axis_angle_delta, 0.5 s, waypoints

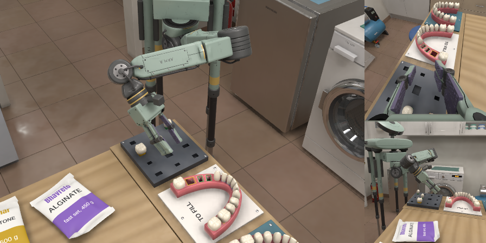R 748 13 88, 37 60 -71, 85 -52 0, 44. Base. Camera 1604 106 933, -75 -5 -66, -8 100 1

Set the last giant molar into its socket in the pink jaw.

position: -3.7 -8.8 -1.6; rotation: 0.05 -0.06 -1.00 18.3
base: 0.0 0.0 0.0
